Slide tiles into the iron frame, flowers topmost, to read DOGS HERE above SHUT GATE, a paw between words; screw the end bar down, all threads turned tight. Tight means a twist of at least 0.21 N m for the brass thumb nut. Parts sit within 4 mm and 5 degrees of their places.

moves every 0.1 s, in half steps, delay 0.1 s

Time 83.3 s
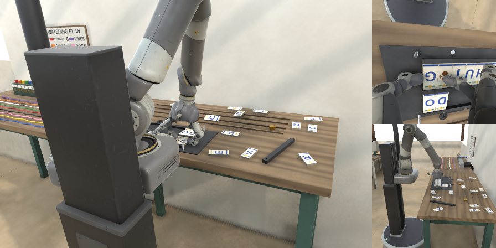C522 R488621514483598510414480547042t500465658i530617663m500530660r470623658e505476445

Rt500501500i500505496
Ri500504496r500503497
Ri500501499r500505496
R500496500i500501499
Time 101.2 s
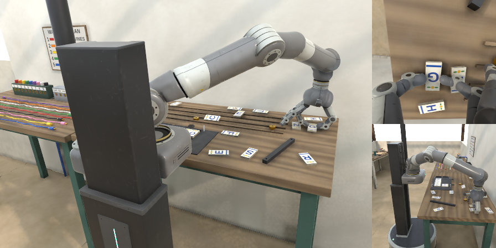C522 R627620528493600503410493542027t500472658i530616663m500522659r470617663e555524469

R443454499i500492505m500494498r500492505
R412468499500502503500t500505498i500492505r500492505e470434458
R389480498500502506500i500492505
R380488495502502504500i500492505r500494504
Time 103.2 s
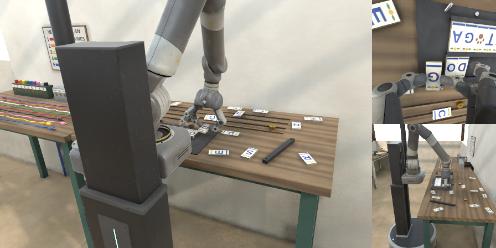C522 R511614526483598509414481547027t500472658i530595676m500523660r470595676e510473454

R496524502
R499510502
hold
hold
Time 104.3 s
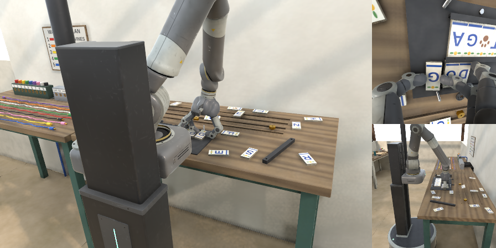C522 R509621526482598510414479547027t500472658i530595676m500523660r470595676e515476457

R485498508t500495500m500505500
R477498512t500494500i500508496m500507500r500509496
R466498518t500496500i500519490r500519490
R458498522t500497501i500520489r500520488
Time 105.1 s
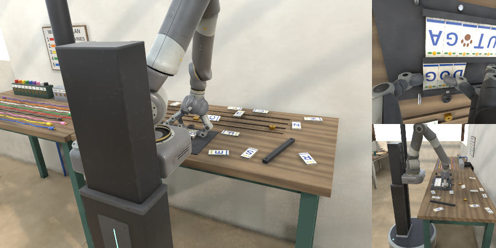C522 R498621532482598509414480547042t500465658i530621661m500531661r470619662e512475464

Rt500501500
Ri500502498
Rr500501499
Rt500501500
R500496500
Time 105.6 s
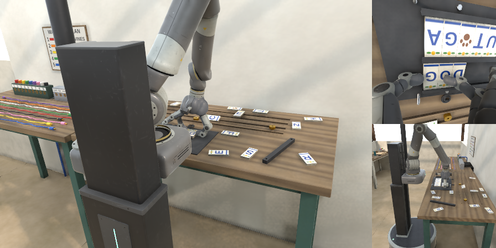C522 R498621532482598510414480547041t500466658i530625657m500531661r470624657e512475464

R500486500
R503472497
R517460483498502499500t500501500
R539454467500504497500
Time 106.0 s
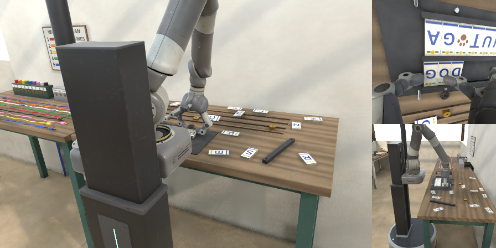C522 R499617531482598510414480547041t500466658i530625657m500531661r470625657e510474462

R562464445498506496500e441474458
R582476428495506493500e434476475
R592484420495508493500e450484478
R594488417495508493500e471492478
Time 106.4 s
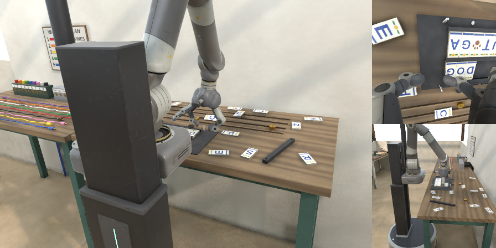C522 R514610518487599509415484551040t500467658i530625657m500531661r470625657e498468453

R597494417494508492500e493500478
R597500417492508491500
R595506416492508491500
R594510417494508492500
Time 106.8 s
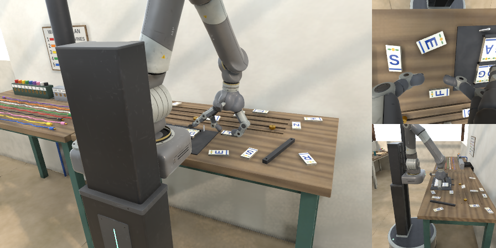C522 R535610500492600506418490556040t500467658i530625657m500531661r470625657e495468447

R581520430494508492500
R562528445495506493500
R537528469495504496500
R516524485
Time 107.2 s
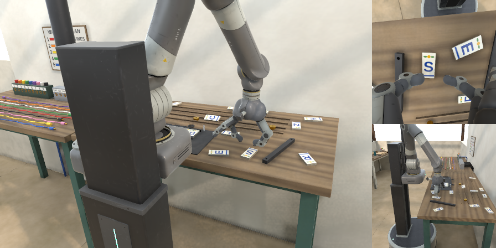C522 R551615486496600503421495561040t500467658i530625657m500531661r470625657e503471441

R504514495
hold
hold
hold
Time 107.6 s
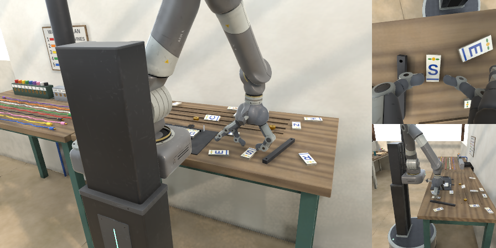C522 R552618485497600502421496561040t500467658i530625657m500531661r470625657e507473440

hold
R500508500
R499518502
R500522500
R500520500
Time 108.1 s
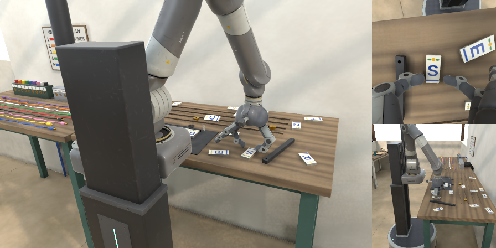C522 R552620485497600502421496561040t500467658i530625657m500531661r470625657e509474441

R500512500
hold
hold
hold
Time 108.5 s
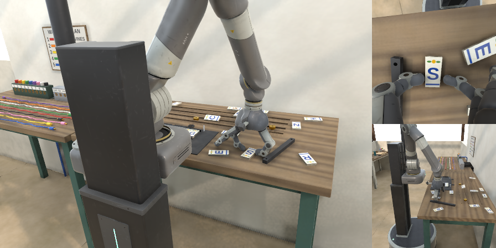C522 R552623485497600502421496561040t500467658i530625657m500531661r470625657e512475441

hold
Rt500505500m500494500
hold
Rt500505500
Rt500504500m500494500
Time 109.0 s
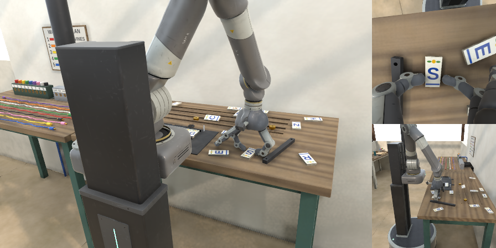C522 R552623485497600502421496561034t500470658i530625657m500527661r470625657e511475441

Rm500494500
Rt500498499m500499499
Rt500500498i500497503m500496497r500497503
Rt500501498i500493506m500495497r500493506
R500494500t500504499i500493506m500495498
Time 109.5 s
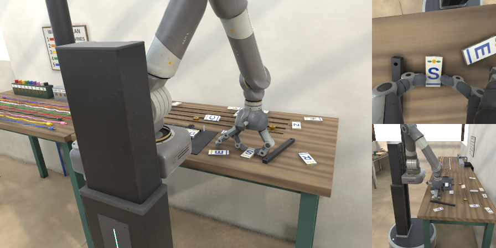C522 R552623485497600502421496561029t500471658i530624657m500524660r470625657e511475441

R500486500i500492506r500492506
R500470500500502500500t500504499i500492506m500496499r500492506
R499452502500506500500i500492506m500494499r500492506
R493448505500522500500t500504498i500492505m500494498r500492505
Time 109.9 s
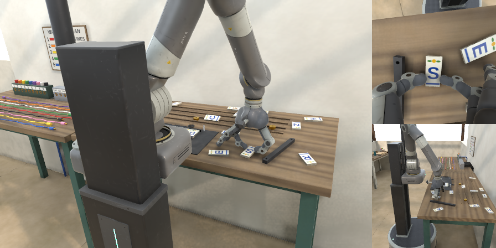C522 R552620485497600502421496561027t500472658i530615664m500522660r470616664e508474441

R488458511502546501500i500492505r500492505
R484472515502570501500t500505498i500492505r500492505
R482486518503590503500i500492505r500492505
R478492520504600501500i500492505m500493497r500492504e471490525
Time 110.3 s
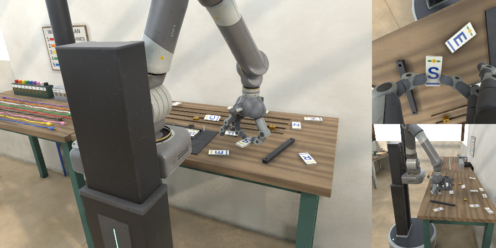C522 R550611487498600504446496584027t500472658i530606671m500522660r470606671e497468446

R478494523504600501500e468490525
R478496520504596501500e467490530
R479496519504590498500i500499500r500496502e467492527
R480496517504584498500
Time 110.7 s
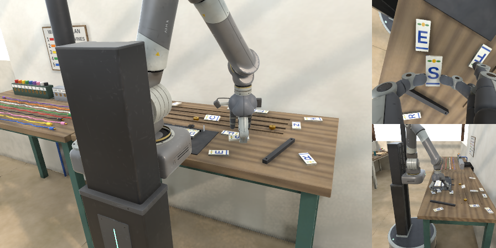C522 R545610492502600507520493598027t500472658i530599675m500522660r470598675e489466452

R482494518504578498500
R484494518503574500500i500498501
R483496517503570500500
R481498516501566498500
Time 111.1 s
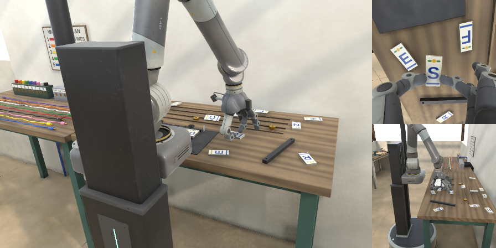C522 R541609496507600507573490568027t500472658i530598675m500522660r470595676e482464457

R483496517500564497500
R482496518501562496500
R476500525501556496500
R470500529501550496500
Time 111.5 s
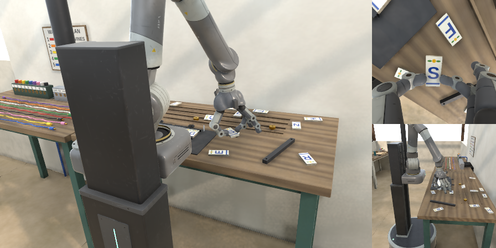C522 R537609500512599502596488525027t500472658i530596676m500522660r470595676e479464460

R468500531501548496500
R468502531501546496500
R469508534501544496500
R469512534500540494500
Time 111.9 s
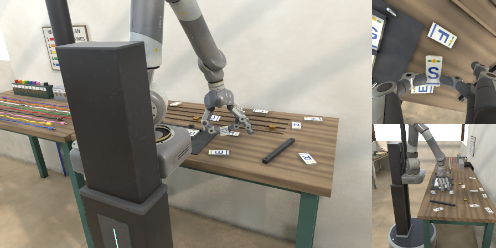C522 R530610506516599498598484488027t500472658i530596676m500522660r470595676e478464462

R467514535500538494500
R468518531498534496500
R475532523500526497500e562520529
R478540520501516498500e561520533
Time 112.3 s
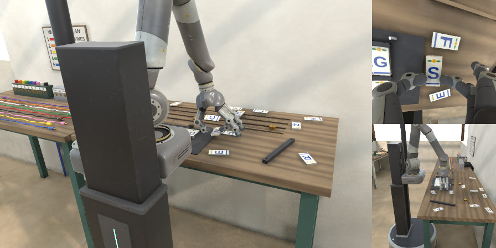C522 R523614514518598491590480460027t500472658i530596676m500522660r470595676e486466467

R472530518e537518531
R461516522
R452504525500500500500
R454500524
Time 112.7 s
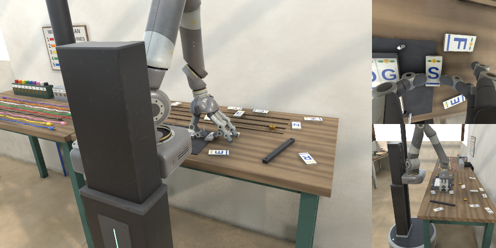C522 R517621518518598490586479454027t500472658i530596676m500522660r470595676e495469473

R466498518
R480498512
R490498505
hold
